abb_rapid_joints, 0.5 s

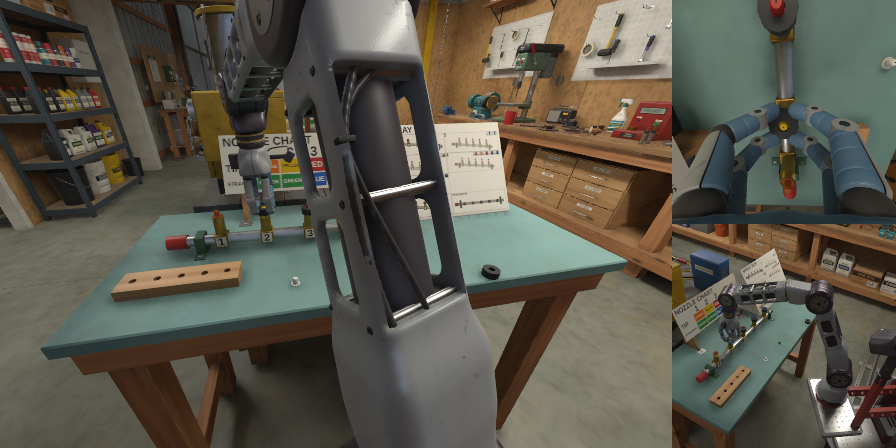R joints 18 19 88 -3 71 -160, 844 -183 107, 1 -5 -100, -80 60 -4, 9, tips 19 -12 145, 18 13 145, -18 11 145, -18 -12 146. Torso joints 225. Base. Head -47 27. Camera 312 123 366, 61 -65 -46, -73 -68 0
MoveAbsJ [18.0,19.1,88.4,-2.9,70.7,-160.2], vmax, fine, tool0;
g_MoveTo 8.9;
Set_thumb [19.0,-12.1,145.1];
Set_index [18.4,12.8,145.3];
Set_middle [-18.4,11.2,145.0];
Set_ring [-18.4,-12.4,145.6];
Set_torso [224.6];
Set_base [0.0,0.0,0.0];
Set_head [-46.8,27.5];

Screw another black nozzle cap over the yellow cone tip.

MoveAbsJ [17.9,19.3,88.9,-2.9,70.0,-159.6], vmax, fine, tool0;
g_MoveTo 0.0;
Set_thumb [18.0,-3.1,141.1];
Set_index [19.4,-4.2,137.3];
Set_middle [-17.4,-1.8,139.0];
Set_ring [-17.4,3.6,137.7];
